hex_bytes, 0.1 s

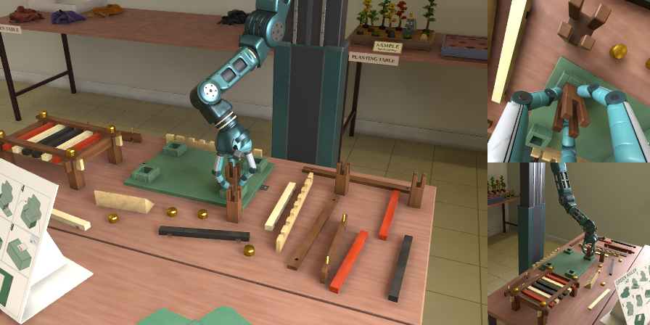R -29 660 1136, 1 100 -1, -93 2 37, 30, tips 0 -20 150, 22 13 152, -22 13 152. Base. Camera 1466, 0 47 88, 100 0 0

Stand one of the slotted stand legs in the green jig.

800800807800800800C8D8007EC8008108088017F0808801800800800
